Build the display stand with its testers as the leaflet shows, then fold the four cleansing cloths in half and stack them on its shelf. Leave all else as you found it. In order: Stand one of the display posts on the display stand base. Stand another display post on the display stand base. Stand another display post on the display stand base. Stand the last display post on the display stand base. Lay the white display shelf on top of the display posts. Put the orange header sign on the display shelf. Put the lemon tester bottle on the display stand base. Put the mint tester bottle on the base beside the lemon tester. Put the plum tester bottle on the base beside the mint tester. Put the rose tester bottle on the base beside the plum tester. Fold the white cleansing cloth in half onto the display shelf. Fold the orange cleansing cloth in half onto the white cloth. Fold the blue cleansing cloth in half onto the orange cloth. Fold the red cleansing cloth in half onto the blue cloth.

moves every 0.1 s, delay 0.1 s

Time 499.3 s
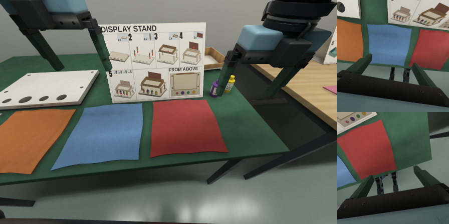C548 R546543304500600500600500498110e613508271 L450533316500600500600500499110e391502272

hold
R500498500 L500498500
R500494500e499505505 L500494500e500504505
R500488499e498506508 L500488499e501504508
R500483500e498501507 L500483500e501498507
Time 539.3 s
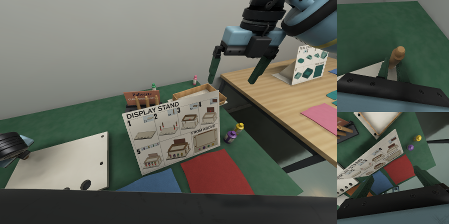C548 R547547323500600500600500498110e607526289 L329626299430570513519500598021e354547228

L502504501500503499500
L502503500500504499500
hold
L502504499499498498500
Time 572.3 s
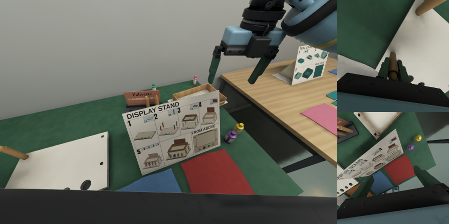C548 R547547323500600500600500498110e607526289 L343620264500600500579500562021e360537193

L500506501
L500505501
L500505501
L500505501
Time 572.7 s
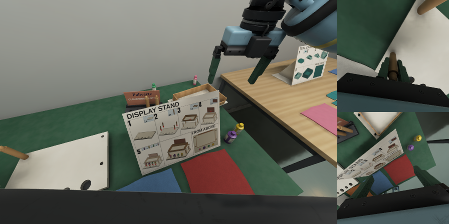C548 R547547323500600500600500498110e607526289 L343622264500600500579500562021e359538194

L500505501
L500505501e500504500
L500500500500500500500
L500500501
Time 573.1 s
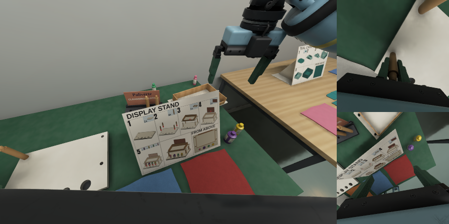C548 R547547323500600500600500498110e607526289 L343623264500600499579501562021e359538194

hold
hold
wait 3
L500502501501500500500
L500505501
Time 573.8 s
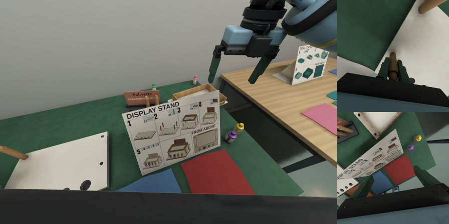C548 R547547323500600500600500498110e607526289 L343623264500600499579501562021e359538195

L500508501
L500510501
L500512501
L500512500
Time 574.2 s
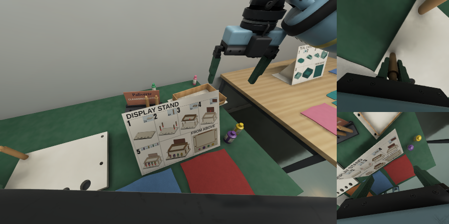C548 R547547323500600500600500498110e607526289 L343624264499600500579501562022e359538195

L501511500
L501511500
L501511500
L501512500
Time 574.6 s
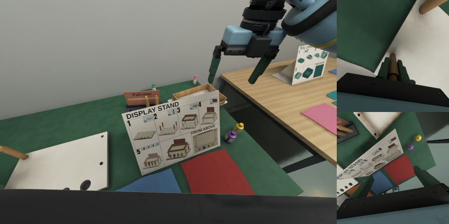C548 R547547323500600500600500498110e607526289 L343625264499600500579501562022e359538196

L501511500
L501511500
L501511500
L501511500
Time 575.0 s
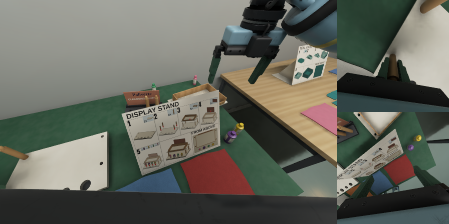C548 R547547323500600500600500498110e607526289 L343626264499600500579501562022e358538196

L501511500
L501512500
L501512500
L501511500
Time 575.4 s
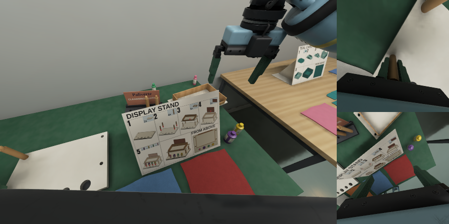C547 R547547323500600500600500498110e607526289 L342628264499600500579501562022e358538197

L501512500
L501513500
L501514500
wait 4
L501512500
L501509500
L501506500
L501504500
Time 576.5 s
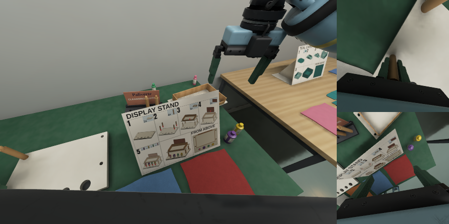C548 R547547323500600500600500498110e607526289 L343627264499600500579501562021e358538196

L501501500
L501499500
L501498500
L501497500
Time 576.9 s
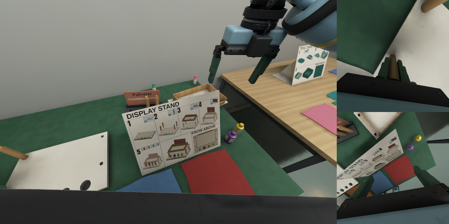C548 R547547323500600500600500498110e607526289 L343627264499600500579501561021e359538196

L501497500
hold
hold
hold
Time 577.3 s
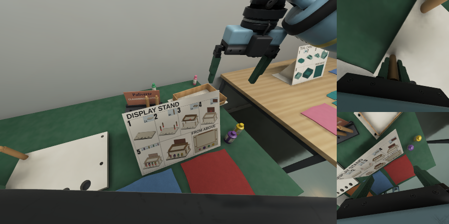C548 R547547323500600500600500498110e607526289 L343626264499600500579501562021e359538196

L501501501
L500502501
L500503500
L501504500500500500525
hold
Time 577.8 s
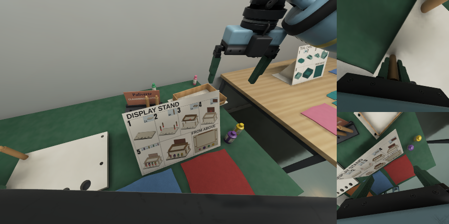C548 R547547323500600500600500498110e607526289 L343627264499600500579501561030e359538196

L500501500
hold
hold
hold
L500494499
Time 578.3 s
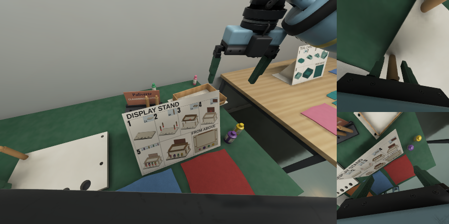C548 R547547323500600500600500498110e607526289 L343627264499600500579501561046e359538196

L500485499
L500475500
L500469500
L499466499e504498489
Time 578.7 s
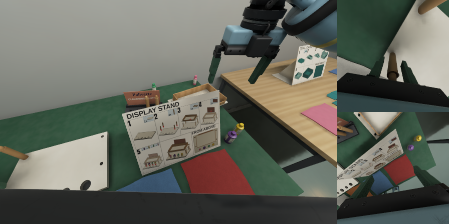C548 R547547323500600500600500498110e607526289 L343620264499600500579501562046e360536193

L500466500e504500489
L500465500
L502467502
L509470510500502500500
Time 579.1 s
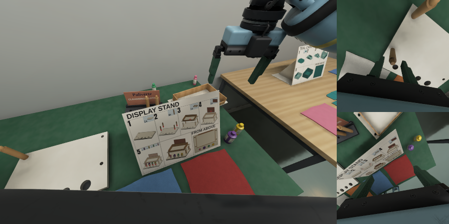C548 R547547323500600500600500498110e607526289 L343605264499600500579500562046e361535190

L517477519500503500500
L524488528500504500500
L529496534500505500500
L531500537500506500500
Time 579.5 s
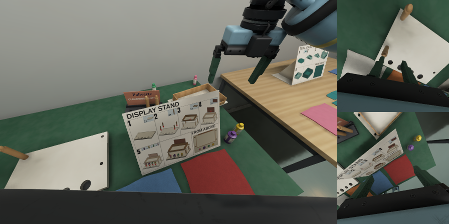C548 R547547323500600500600500498110e607526289 L351596273499600500582500558046e358535198

L531500536500506500500
L531500535500506500500
L532500536500506500500
L531500537500506500500
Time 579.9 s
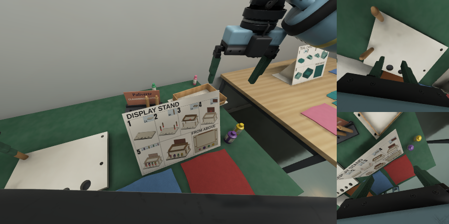C548 R547547323500600500600500498110e607526289 L365596289499600500587500550046e355539214

L531500537500506500500
L532500536500506500500
L532500536500505500500
L531499536500505500500
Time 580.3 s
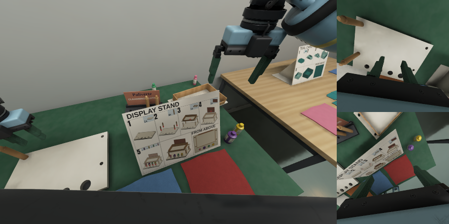C548 R547547323500600500600500498110e607526289 L379597305500600500591500542046e355544234

L531499536501506500500e509507543
L531500536501506500500e512504543
L532499537500506500500e515504544
L532500536500506500500
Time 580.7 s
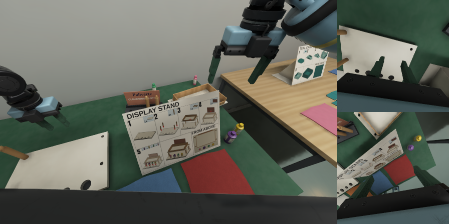C548 R547547323500600500600500498110e607526289 L392597321500600500594500535046e360547253

L531500536501505500500
L531500536501505500500
L531499536500506500500
L532499537500506500500
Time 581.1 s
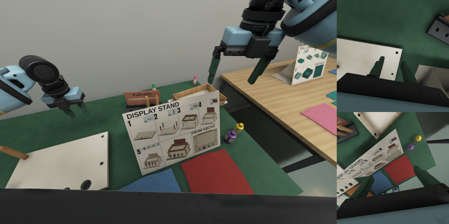C548 R547547323500600500600500498110e607526289 L406597336500600500596500527046e370549271

L532500537500506500500
L532500536501506500500e531499533
L531500536501506500500e533496531
L531499536501505500500e537496531
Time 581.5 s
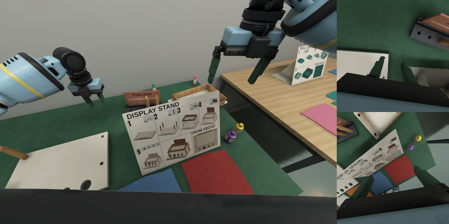C548 R547547323500600500600500498110e607526289 L420597352500600500598500518046e384549286

L531500535501505500500e540497529
L525500529501505500500
L518500521
L509500511500501500500
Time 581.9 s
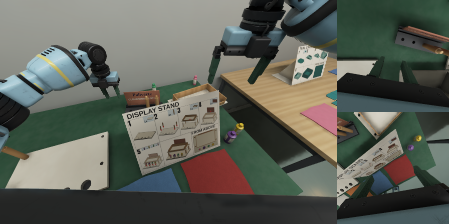C548 R547547323500600500600500498110e607526289 L431597365500600500599500511046e399548296

hold
hold
hold
hold
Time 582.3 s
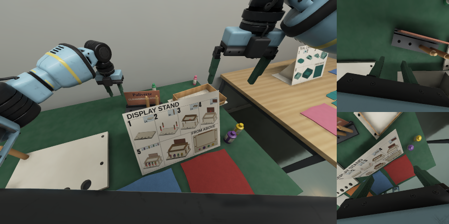C548 R547547323500600500600500498110e607526289 L433597367500600500599500511046e400548297

B501496500
B504490500
B506483500
B508477500
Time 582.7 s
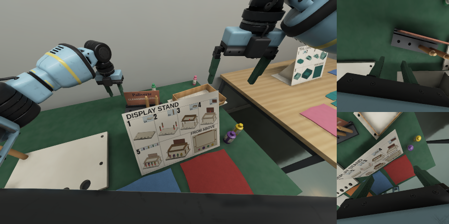C547 R547547323500600500600500498110e609526290 L433597367500600500599500511046e402548298

B510472499
B512468499
B513467500
B513466500
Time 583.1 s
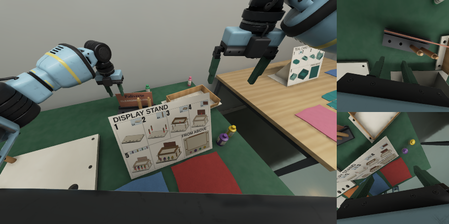C548 R547547323500600500600500498110e609526290 L433597367500600500599500511046e402548298

B512467500
B511469499
B509473499
B507479500
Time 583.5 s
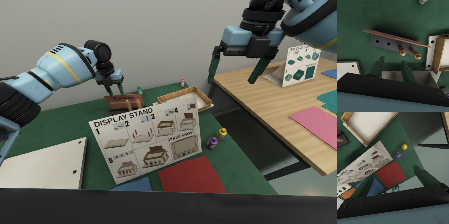C548 R547547323500600500600500498110e608526289 L433597367500600500599500511046e401548297

B506485500
B504491500
hold
hold
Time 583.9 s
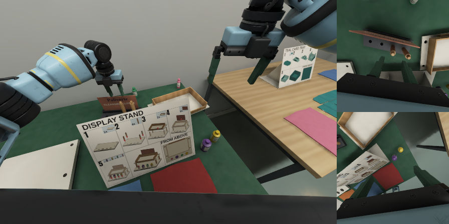C548 R547547323500600500600500498110e607526289 L433597367500600500599500511046e400548297

hold
hold
hold
hold
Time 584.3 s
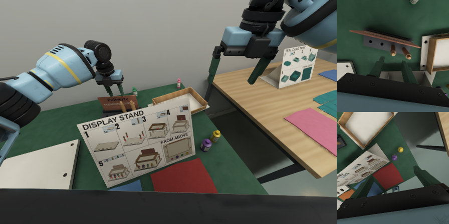C548 R547547323500600500600500498110e607526289 L433597367500600500599500511046e400548297

hold
hold
hold
Le499491500
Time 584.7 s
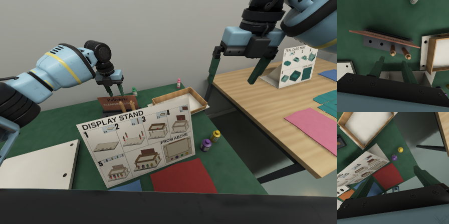C548 R547547323500600500600500498110e607526289 L433597367500600500599500511046e400548297

Le498484500
Le499482500
L500501499e499483499
Le500483499
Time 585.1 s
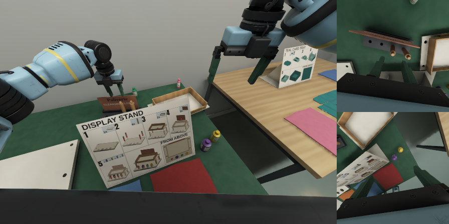C548 R547547323500600500600500498110e607526289 L433597367500600500599500511046e400541297

Le502485501
Le503483500
Le503484500
Le504484500
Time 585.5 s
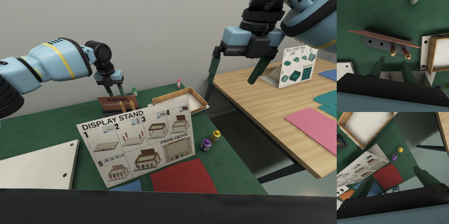C548 R547547324500600500600500498110e607526289 L433597367500600500599500511046e401534297

L500501499
hold
hold
hold
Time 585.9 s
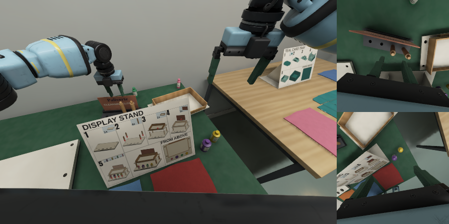C548 R547548324500600500600500498110e607526289 L433597367500600500599500511046e401532297

L500507500
L501515501
L501524501499500500500e504509503
L501529502e505511503
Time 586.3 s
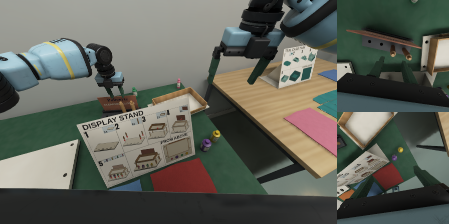C548 R547548324500600500600500498110e607526289 L433601367500600500599500511046e402534298

L500532501e504515503
L500531501e503516502
L501532500e504516503
L501533500
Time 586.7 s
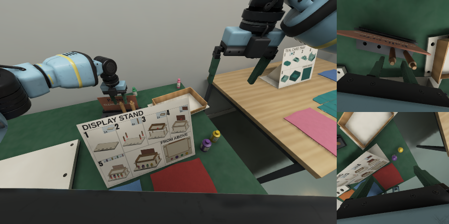C548 R547548324500600500600500498110e607526289 L433615368500600499599500511046e404541299

L500525501
L499518500
L500509500
hold
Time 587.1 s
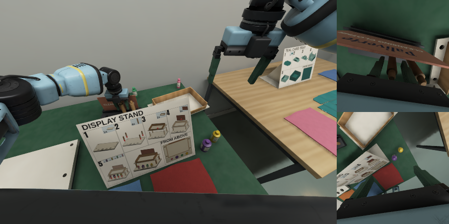C548 R547547323500600500600500498110e607526289 L433625367500600499599500511046e405546299

hold
L500500500500500500460
L500500500500500500460
L500500500500500500460
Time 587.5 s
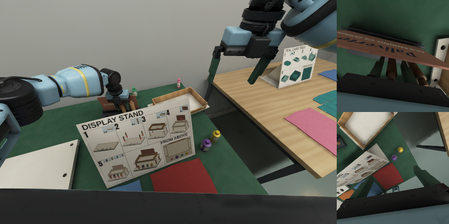C548 R547547323500600500600500498110e607526289 L433625367500600500599500510031e405546299

L500500500500500500469
hold
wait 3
L501497500
L501494500
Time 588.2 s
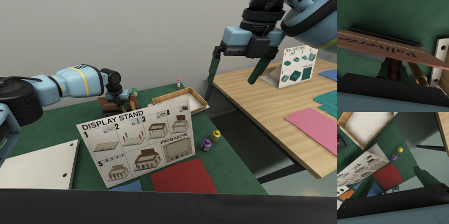C548 R547547323500600500600500498110e607526289 L433625367500600500599500510021e405545299

L500489500
L500486500
L500485500
L500486499
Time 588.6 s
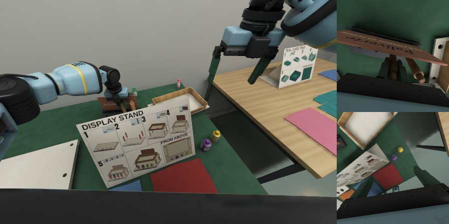C548 R547547323500600500600500498110e607526289 L434620367500600500599500510021e404543299

L499486500
L499486500
L500489500
L500491500e500493500
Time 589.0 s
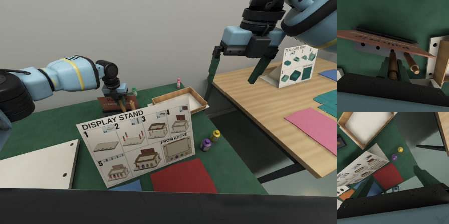C548 R547547323500600500600500498110e607526289 L433614367500600500599500511021e403540298

Le501494500
hold
L501500500
hold
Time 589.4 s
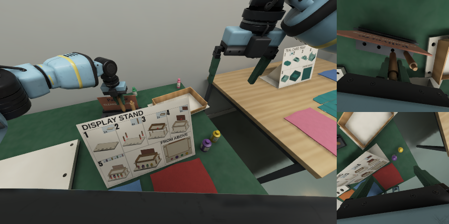C548 R547547323500600500600500498110e607526289 L433613367500600500599500510021e403539298

L499500499
L494499496
L489498493500499500500
L482498488500498500500
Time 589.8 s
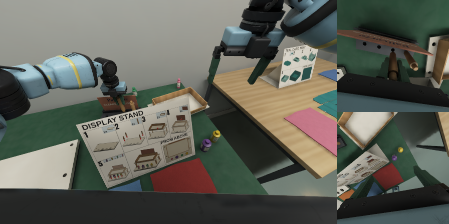C548 R547547323500600500600500498110e607526289 L432612366500600500599500511021e400538297

L477497484500498500500
L474497483500498499500
L474497482
L474497482500498500500
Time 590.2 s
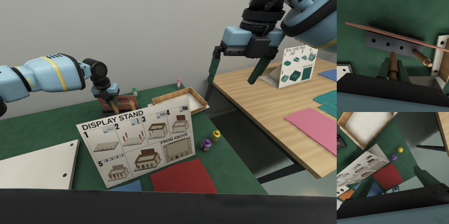C548 R547547323500600500600500498110e607526289 L422611360501600500599499514021e389537290

L475497483e479494483
L475498483499498500500
L476497483499497500500
L475498481
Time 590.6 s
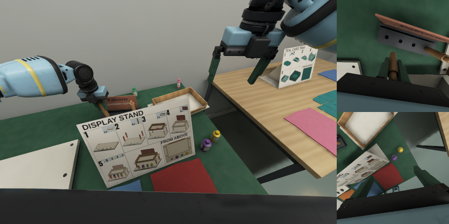C548 R547547323500600500600500498110e607526289 L411610352500600500599500516021e380535282

L476498481500498500500
L475499479500498500500
L476499478500497500500
L476500476500497500500
